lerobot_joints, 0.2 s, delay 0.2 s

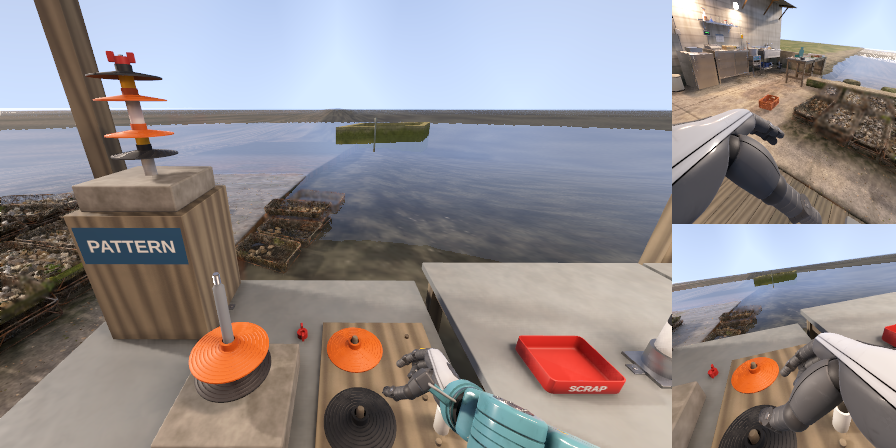R joints 20 52 -33 136 1 -72 122, 501 -232 149, 55 49 -67, 67 -74 0, 33, tips 15 14 124, 15 80 126, 6 44 74. L joints 8 139 20 138 -87 102 12, 379 423 417, 59 39 -70, 55 -84 0, 96, tips 15 12 123, 21 -106 124, 4 -106 125. Torso joints 246. Base. Head -16 23. Camera 183 -25 604, 89 -25 -39, -27 -96 0
{"right_j1.pos": 19.8, "right_j2.pos": 52.5, "right_j3.pos": -32.6, "right_j4.pos": 135.7, "right_j5.pos": 1.1, "right_j6.pos": -72.2, "right_j7.pos": 121.6, "right_grip.pos": 35, "right_thumb_x.pos": 15.2, "right_thumb_y.pos": 13.7, "right_thumb_z.pos": 124.3, "right_index_x.pos": 15.3, "right_index_y.pos": 79.9, "right_index_z.pos": 125.8, "right_middle_x.pos": 5.7, "right_middle_y.pos": 44.0, "right_middle_z.pos": 73.7, "left_j1.pos": 8.0, "left_j2.pos": 138.8, "left_j3.pos": 20.5, "left_j4.pos": 137.7, "left_j5.pos": -86.6, "left_j6.pos": 102.3, "left_j7.pos": 12.0, "left_grip.pos": 100, "left_thumb_x.pos": 15.1, "left_thumb_y.pos": 12.0, "left_thumb_z.pos": 123.1, "left_index_x.pos": 21.2, "left_index_y.pos": -105.6, "left_index_z.pos": 124.3, "left_middle_x.pos": 4.1, "left_middle_y.pos": -106.2, "left_middle_z.pos": 125.3, "t1.pos": 245.7, "forward.pos": 0.0, "left.pos": 0.0, "turn_left.pos": 0.0, "pan.pos": -15.9, "tilt.pos": 22.9}

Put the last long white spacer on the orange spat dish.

{"right_j1.pos": -1.7, "right_j2.pos": 66.0, "right_j3.pos": -22.1, "right_j4.pos": 138.2, "right_j5.pos": -7.2, "right_j6.pos": -68.0, "right_j7.pos": 139.6, "right_grip.pos": 35, "right_thumb_x.pos": 14.5, "right_thumb_y.pos": 12.9, "right_thumb_z.pos": 124.3, "right_index_x.pos": 15.3, "right_index_y.pos": 80.1, "right_index_z.pos": 125.8, "right_middle_x.pos": 5.7, "right_middle_y.pos": 44.0, "right_middle_z.pos": 73.9, "left_j1.pos": 7.9, "left_j2.pos": 138.9, "left_j3.pos": 20.5, "left_j4.pos": 137.7, "left_j5.pos": -86.6, "left_j6.pos": 102.3, "left_j7.pos": 12.0, "left_grip.pos": 100, "left_thumb_x.pos": 15.1, "left_thumb_y.pos": 11.9, "left_thumb_z.pos": 123.1, "left_index_x.pos": 21.2, "left_index_y.pos": -105.6, "left_index_z.pos": 124.3, "left_middle_x.pos": 4.1, "left_middle_y.pos": -106.1, "left_middle_z.pos": 125.3, "t1.pos": 245.5, "forward.pos": 0.1, "left.pos": -0.2, "turn_left.pos": 0.0, "pan.pos": -15.8, "tilt.pos": 22.9}
